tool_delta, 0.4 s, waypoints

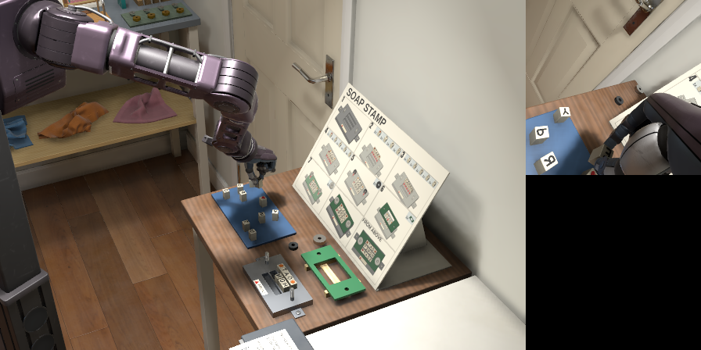R -37 1061 1511, 3 100 1, 67 -3 74, 3, tips 13 27 105, 14 49 105, 6 37 56, -8 34 51, -18 33 46. Base. Camera 1140, -1 57 82, 100 3 0

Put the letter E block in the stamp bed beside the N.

R420429493495490518497t501512497i502488496m500500498r500500498l500500499 B500500500
